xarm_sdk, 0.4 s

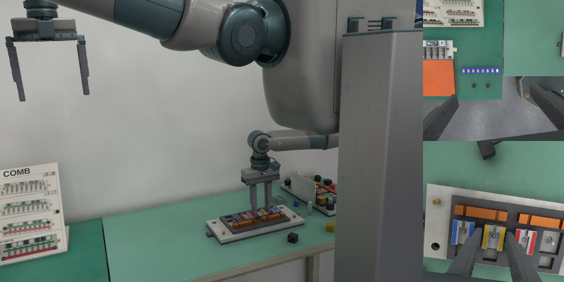R 432 -84 48, 0 -1 -100, 14 99 -1, 42. L 400 529 534, 0 0 -100, 0 -100 0, 128. Base. Camera -500 593 608, 86 -45 -25, -48 -88 -5
right.set_servo_cartesian([431.7, -83.7, 48.5, -179.6, 0.0, 171.7])
right.set_gripper_position(278)
left.set_servo_cartesian([400.4, 529.0, 534.5, 179.9, 0.1, 0.0])
left.set_gripper_position(850)
base.move(0.0, 0.0, 0.0)

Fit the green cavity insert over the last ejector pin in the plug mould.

right.set_servo_cartesian([471.2, -143.5, 90.0, -179.6, 0.2, 174.9])
right.set_gripper_position(371)
left.set_servo_cartesian([400.5, 528.9, 534.4, 179.9, 0.1, 0.0])
base.move(0.0, 0.1, 0.0)
